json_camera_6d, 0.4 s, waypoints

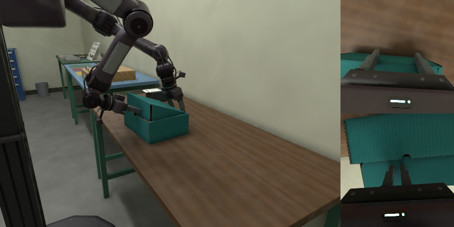R -148 -15 1022, 78 21 58, -52 -28 80, 15. L 36 -24 1142, 29 83 49, 55 27 -79, 85. Base. Camera 446, 0 -94 -33
{"right": {"position": [-0.148, -0.015, 1.022], "rotation": [-0.338, 0.935, 0.112, -0.521, -0.284, 0.805], "gripper": 0.015}, "left": {"position": [0.036, -0.024, 1.142], "rotation": [0.782, -0.496, 0.377, 0.552, 0.270, -0.789], "gripper": 0.085}, "base": [0.000, 0.000, 0.000]}

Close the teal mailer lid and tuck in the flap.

{"right": {"position": [-0.148, -0.012, 1.024], "rotation": [-0.332, 0.936, 0.115, -0.514, -0.282, 0.810], "gripper": 0.015}, "left": {"position": [0.035, -0.023, 1.141], "rotation": [0.782, -0.494, 0.380, 0.553, 0.269, -0.788], "gripper": 0.085}, "base": [0.000, 0.000, 0.000]}
